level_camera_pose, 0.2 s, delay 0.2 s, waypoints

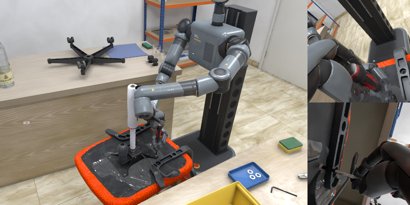R 37 888 962, -32 51 -80, 93 0 -37, 0, tips 17 45 123, 24 54 125, 6 48 125, -12 46 120. L 39 754 949, 1 100 10, -48 9 -87, 23, tips 17 -26 123, 26 -70 125, 6 -62 124, -14 -43 56. Camera 1584, 2 54 84, 100 -3 0
R509722490468551420593500463000t500500500i500500500m500500500r500500500 L510689487501600510452509413023t500500500i500500500m500500500r500500500

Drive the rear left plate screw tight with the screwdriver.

R509722491469551420593500463000t502512495i499490496m500496498 L510689487501600509452509413047t500509500i501489499m500480500r500501505
